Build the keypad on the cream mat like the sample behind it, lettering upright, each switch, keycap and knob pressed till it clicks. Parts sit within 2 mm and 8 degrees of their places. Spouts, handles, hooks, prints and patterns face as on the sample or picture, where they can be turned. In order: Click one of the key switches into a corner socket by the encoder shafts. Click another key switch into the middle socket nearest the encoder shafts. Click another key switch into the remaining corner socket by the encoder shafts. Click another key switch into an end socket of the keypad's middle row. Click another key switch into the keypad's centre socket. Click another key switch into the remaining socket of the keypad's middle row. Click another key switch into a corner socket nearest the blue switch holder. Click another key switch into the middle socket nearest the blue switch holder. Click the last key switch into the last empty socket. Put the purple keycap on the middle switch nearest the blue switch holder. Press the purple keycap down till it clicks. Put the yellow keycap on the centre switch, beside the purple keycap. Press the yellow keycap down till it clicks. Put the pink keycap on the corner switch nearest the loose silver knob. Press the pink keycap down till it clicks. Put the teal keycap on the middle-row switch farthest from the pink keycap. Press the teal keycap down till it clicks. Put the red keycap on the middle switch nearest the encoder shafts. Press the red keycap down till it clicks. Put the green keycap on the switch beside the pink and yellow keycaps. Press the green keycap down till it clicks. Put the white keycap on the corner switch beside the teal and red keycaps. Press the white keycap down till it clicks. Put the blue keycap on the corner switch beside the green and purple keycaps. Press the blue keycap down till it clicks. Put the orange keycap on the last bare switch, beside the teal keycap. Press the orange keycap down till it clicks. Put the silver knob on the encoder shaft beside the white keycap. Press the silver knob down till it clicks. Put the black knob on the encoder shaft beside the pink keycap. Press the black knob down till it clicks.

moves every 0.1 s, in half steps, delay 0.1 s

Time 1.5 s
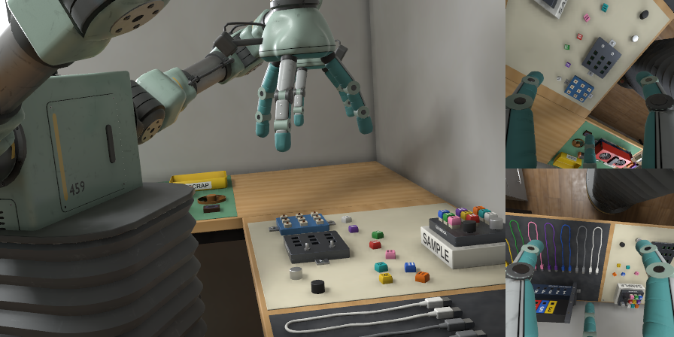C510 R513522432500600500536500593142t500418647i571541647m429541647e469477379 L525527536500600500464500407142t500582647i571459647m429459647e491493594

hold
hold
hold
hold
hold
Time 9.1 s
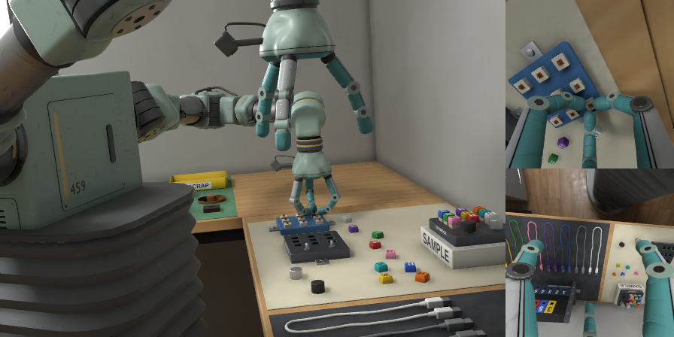C510 R513522432500600500536500593142t500418647i571541647m429541647e469478379 L526588573500600500492500600014t500515633i513493633m487492633e466525610

L498490500
L498480500
L497468488t500483486
L500458464
L502458434
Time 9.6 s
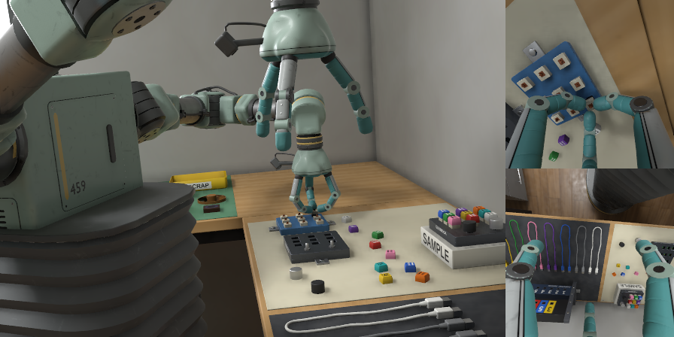C510 R513522432500600500536500593142t500418647i571541647m429541647e469478379 L526586572500600500492500600013t500514633i513493633m487493633e467524610

L504466402
L504480382
L505492372500502502500
L506498370
L506502368
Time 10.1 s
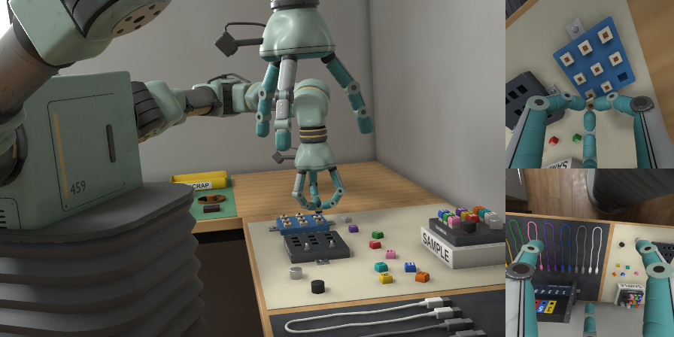C510 R513522432500600500536500593142t500418647i571541647m429541647e469478379 L528581552500600500492500600013t500514633i513493633m487493633e484514603

L504506369
L503508373
L503510388
L503512410e568480434
L501512438e548492449
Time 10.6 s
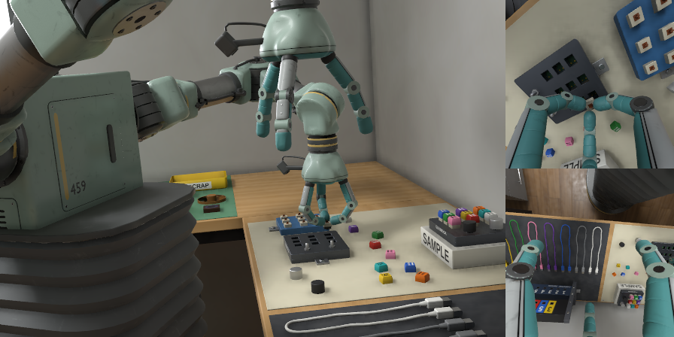C510 R513522432500600500536500593142t500418647i571541647m429541647e469478379 L529583528499600500493500600013t500514633i513493633m487493633e500509590

Le525496473
hold
hold
hold
hold
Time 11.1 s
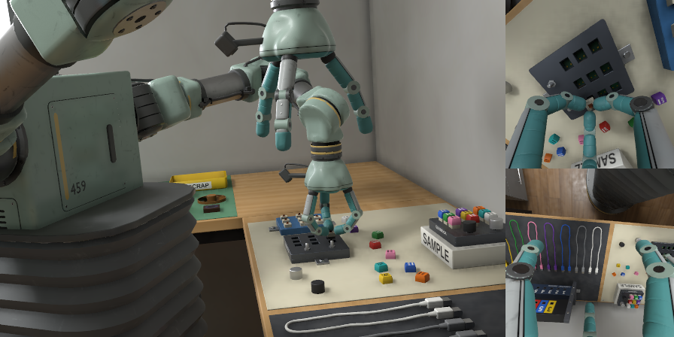C510 R513522433500600500536500593142t500418647i571541647m429541647e469477379 L530585521499600500493500600013t500514633i513493633m487493633e506507585

L500502496500500498500
L502508496500498498500
L502516496
L500520498
L498524498
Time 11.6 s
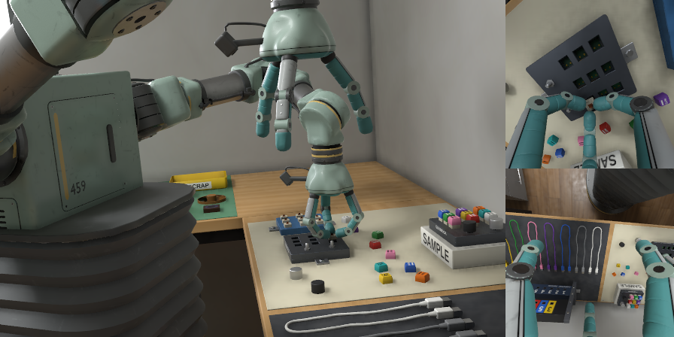C510 R513522432500600500536500593142t500418647i571541647m429541647e469477379 L530586520500600500492500600013t500514633i513493633m487493633e506508584

L498528498
L498526500
L498522500
L498512500
L498500500
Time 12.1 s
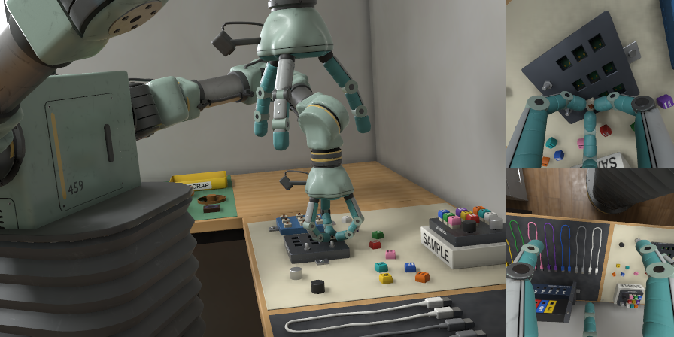C510 R513522432500600500536500593142t500418647i571541647m429541647e470478379 L530588520501600499492501600014t500515632i513493632m487493632e506509584

L498498500
hold
hold
hold
hold
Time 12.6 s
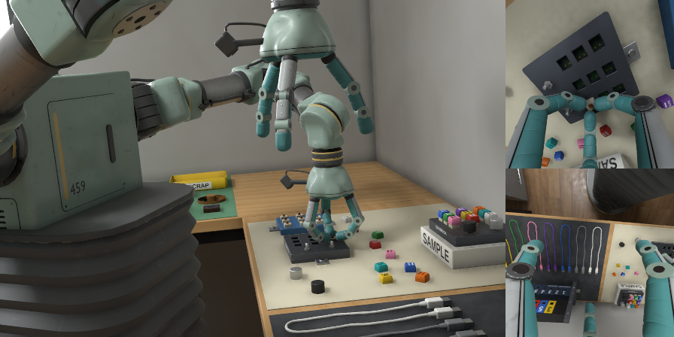C510 R513522432500600500536500593142t500418647i571541647m429541647e469478379 L530588520500600500492500600014t500515632i513493632m487493633e506509584

hold
L498498500t500490494i487507491m513507491
L498496502t500501500i499500500m501500500
L494490519t500502500i501499500m499499500
L487486541t500503500i503499500m497498500
L479482574t500505500i504499499m496498499
L472482599t500505500i504498499m495498499
L468486615t500503500m496498500
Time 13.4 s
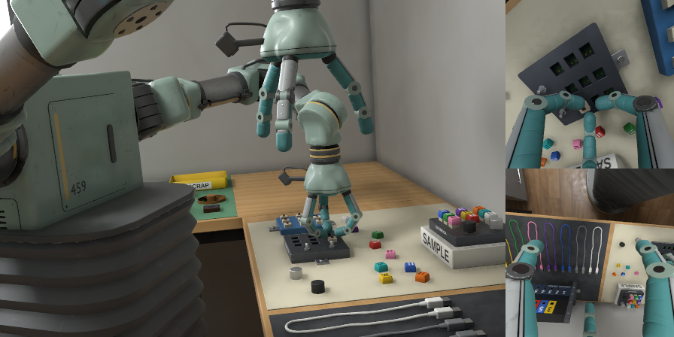C510 R514522432500600500536500593142t500418647i571541647m429541647e469477379 L529586526500600500492500600019t500518632i516492633m485491633e502510589

L465490621
L465494623
L465496625i500499500
L465498625
L465502623
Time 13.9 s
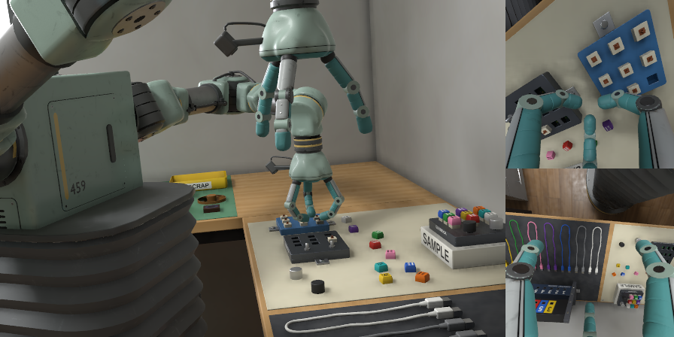C510 R513522432500600500536500593142t500418647i571541647m429541647e469478379 L523585550500600499492501600027t500521632i519490632m481489633e479518605

L469508609
L475514588502502500500
L483518556
L491514527
L495510509
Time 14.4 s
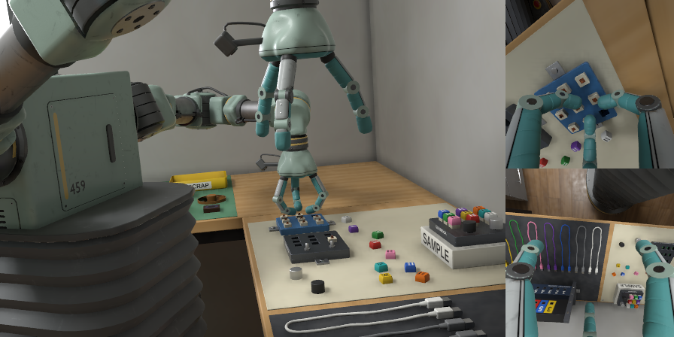C510 R513522432500600500536500593142t500418647i571541647m429541647e469478379 L518587572500600499493501600027t500521632i518489632m481489633e459526612

hold
hold
hold
hold
Lt500495500i496502500m505502500
L498496498
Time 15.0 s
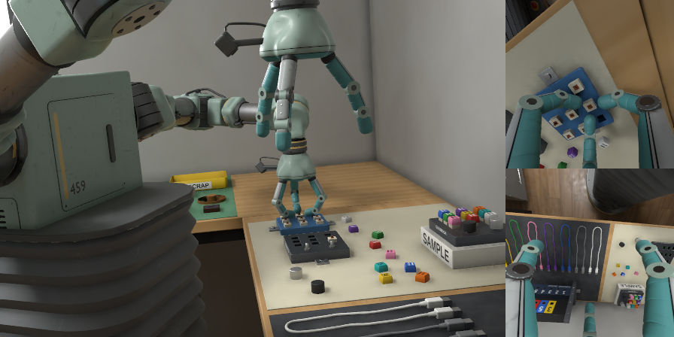C510 R513522432500600500536500593142t500418647i571541647m429541647e469478379 L517589573500600500493500600027t500521632i518489632m481489633e459526612

Li496502500m505503500
Lt500496500i496502500m505503500
Li496502500m504503500
Lt500496500i496502500m505503500
Lt500496500i501500500m500500499
